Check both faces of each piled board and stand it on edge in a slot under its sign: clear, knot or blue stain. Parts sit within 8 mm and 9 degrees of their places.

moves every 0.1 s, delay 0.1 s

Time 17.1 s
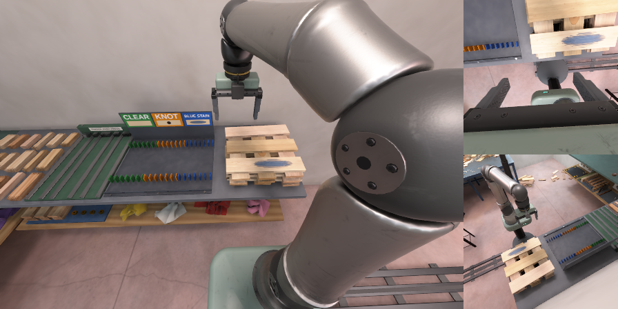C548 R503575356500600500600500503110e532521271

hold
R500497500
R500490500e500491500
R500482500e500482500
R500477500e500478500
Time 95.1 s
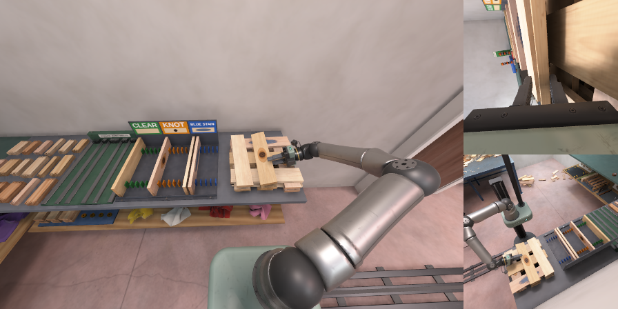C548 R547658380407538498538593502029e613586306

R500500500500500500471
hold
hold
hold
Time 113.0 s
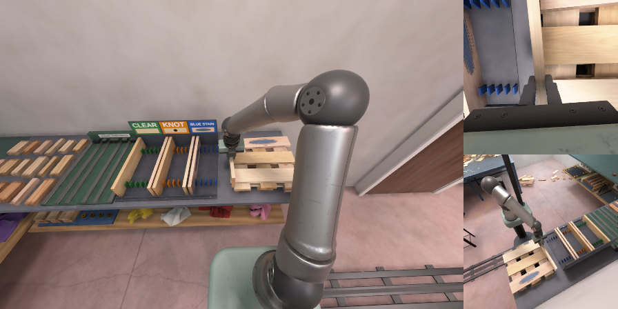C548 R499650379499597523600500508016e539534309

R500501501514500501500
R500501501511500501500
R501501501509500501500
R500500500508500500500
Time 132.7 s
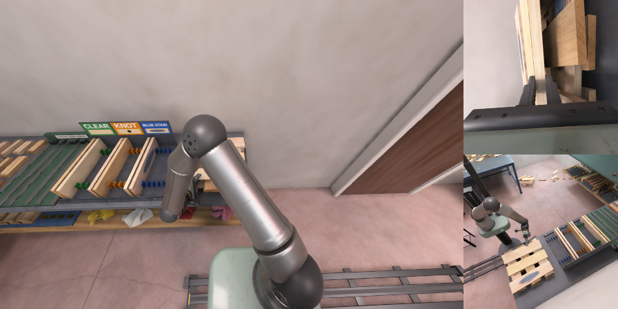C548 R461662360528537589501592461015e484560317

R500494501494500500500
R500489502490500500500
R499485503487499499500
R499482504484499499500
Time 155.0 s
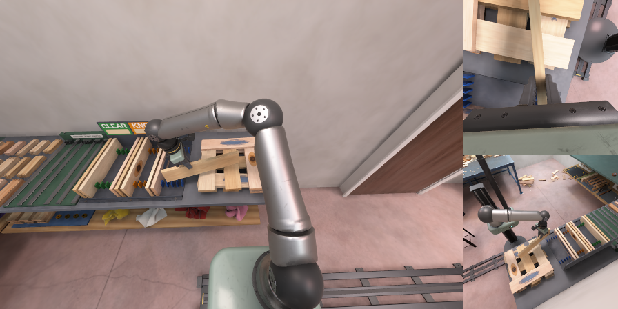C548 R452643362527596509532499405015e520560335

hold
R500499500500500499500
R500499500
hold
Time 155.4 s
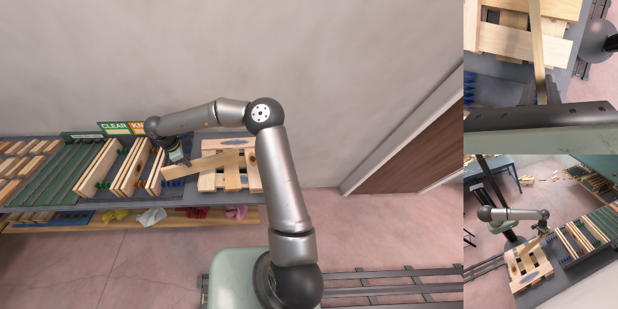C548 R452640362528596509532499405015e520559334

B500501500
B500508500
B500520500
R499500500 B500534500
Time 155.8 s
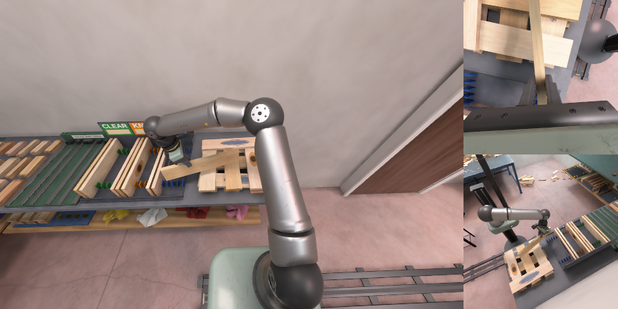C548 R452640362528596509532499405015e520560335

B500546500
B500555500
B499559500
B499559500
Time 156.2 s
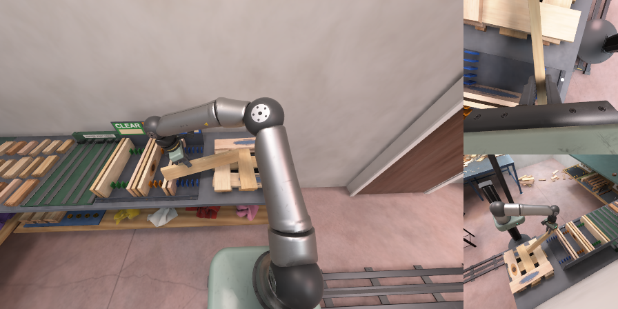C548 R452640362528596509532499405015e523559335

B500556500
B500550500
B500540499
B500525499
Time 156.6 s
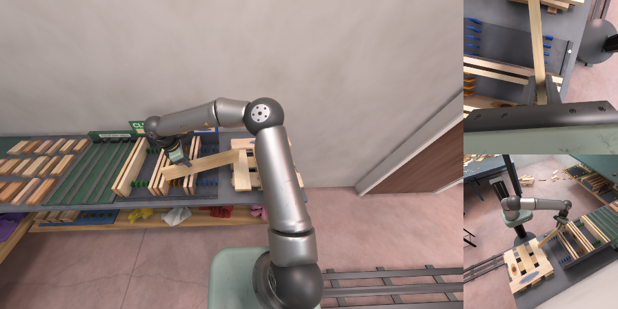C548 R452640362528596509532499405015e522559335

hold
hold
hold
hold
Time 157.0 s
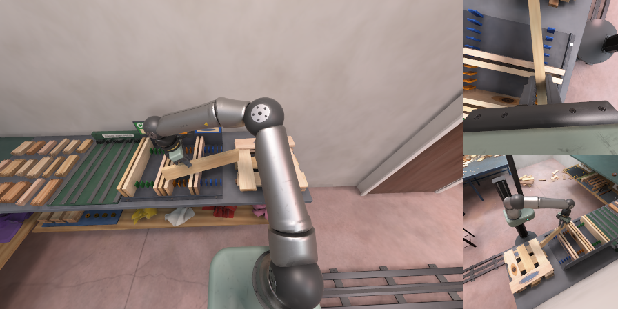C548 R452640362528596509532499405015e519560335

hold
hold
hold
R495498501500498500500
R489497503500494500500
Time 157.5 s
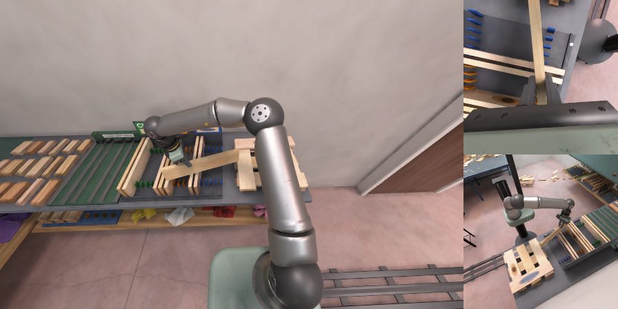C548 R452640362528596509532499405015e520559335

R478497505500489500500
R469496505500486500500
R463496503499483500500
R460497502499482501500
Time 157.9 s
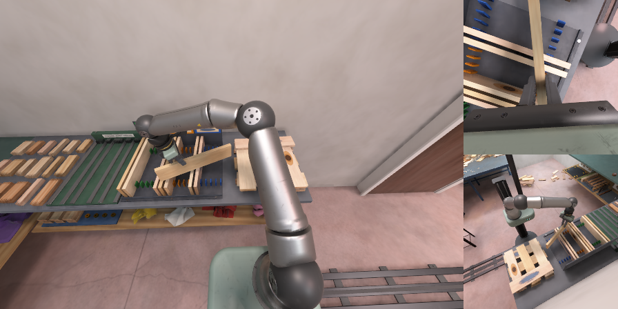C548 R443639364526596512546499411015e513563335

R459498501500482501500
R459499499500482501500
R460499498500482501500
R460499499500482501500
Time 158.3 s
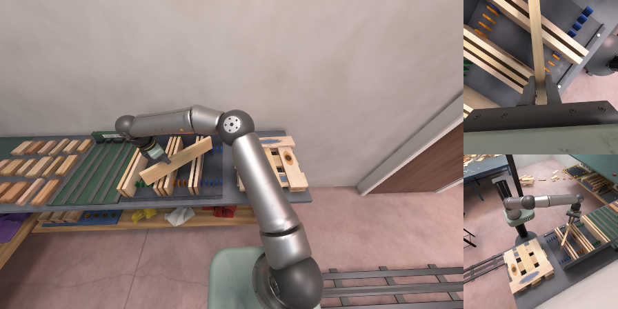C548 R425638364520596517569499428015e501569335

R461500500501482501500
R461501501501482501500
R463501502501482501500
R464501502501482502500
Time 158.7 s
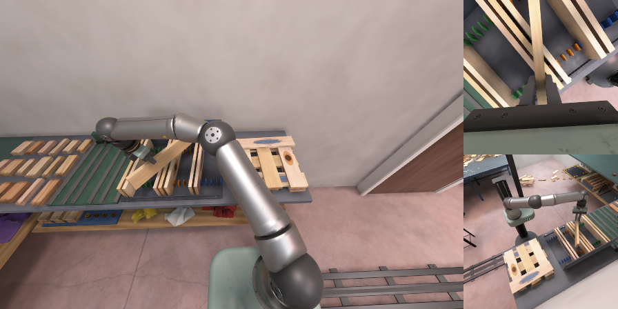C548 R408638364513597522586500449015e488576331

R466501504502482502500
R467502506502482502500
R469503508502483503500
R471504511502483504500
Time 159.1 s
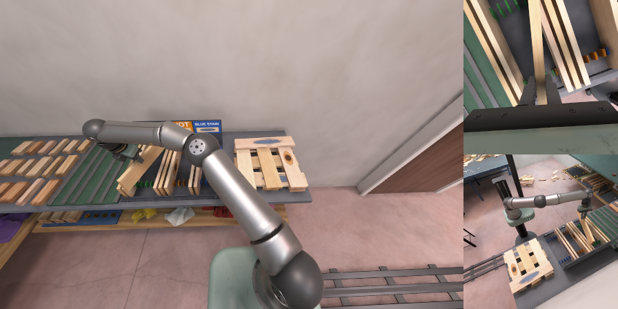C548 R393639366504597526597503476015e478583327

R474509514502483504500
R478517515502485503500
R488528513502491502500
R496536509
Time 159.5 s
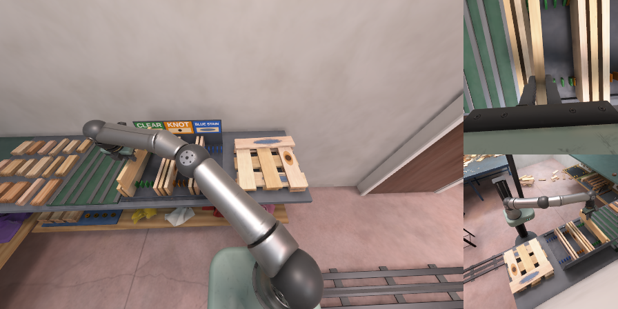C548 R381644372492596527600508501015e471591324

R500536507
R500530504
R501523503
R501519502
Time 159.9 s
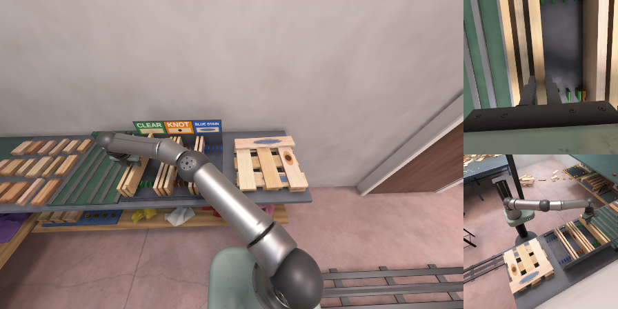C548 R380659375491596528600509503015e470599326

R499515501500500499500
R498512500500500497500
R498508500
R499505500501500498500
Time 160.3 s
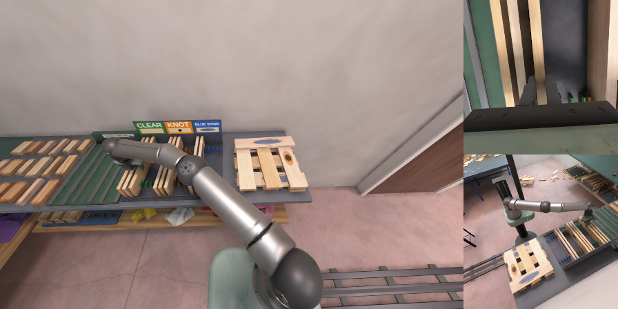C548 R380666376492596527600507503015e468604325

R500502500500500499500
hold
hold
R500503500500500500510
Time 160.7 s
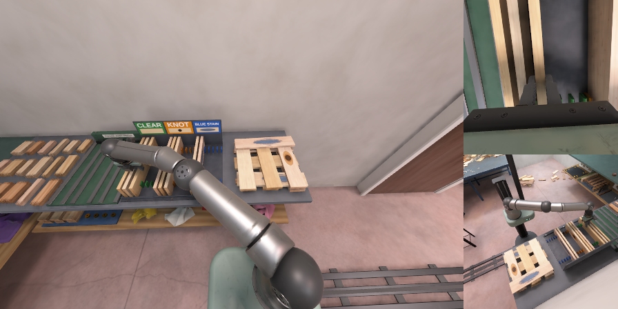C548 R379667376494596528600505503015e466605323

R500503500500500500506
R500502500
hold
R500498500
